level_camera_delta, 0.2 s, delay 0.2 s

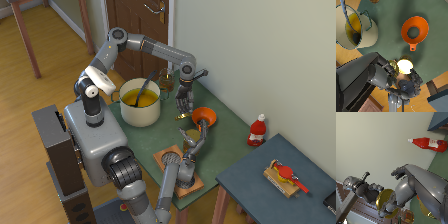R 129 1416 1156, -35 -49 80, 92 0 40, 96, tips 17 -13 122, 29 106 123, 6 107 124, -18 107 121. L 118 1381 1215, 24 61 -76, 45 -76 -47, 0, tips 17 -39 123, 24 -58 124, 6 -51 124, -13 -52 121. Base. Camera 1644, 1 75 66, 100 -1 0

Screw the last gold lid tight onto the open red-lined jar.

R500500501500500500500t500500500i500501500m500500500r500501500 L514482481486493496500t501485494i499510497m500503499r500503499 B500500500
